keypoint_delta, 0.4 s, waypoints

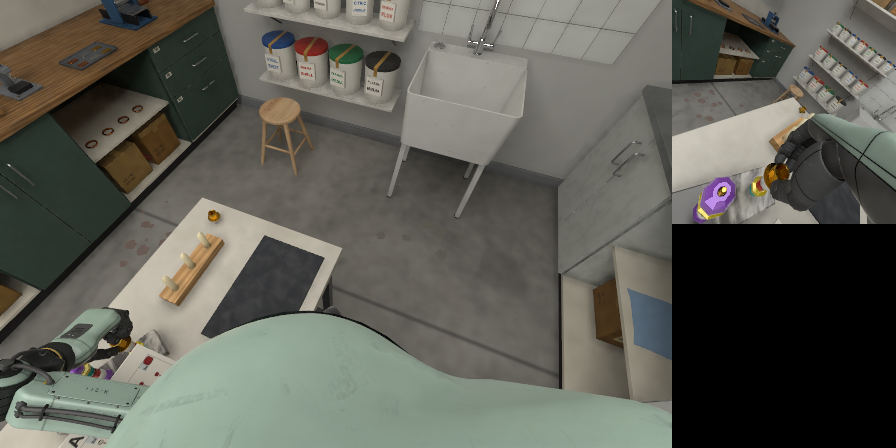R -516 732 167, -1 100 0, 6 0 100, 22, tips 19 35 148, 31 76 150, 8 75 149, -13 51 67. Base. Camera 878, 0 83 56, 100 0 0

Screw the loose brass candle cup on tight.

R499500501499501496505501504t500499500i500502500m500502500r500500500 B500500500
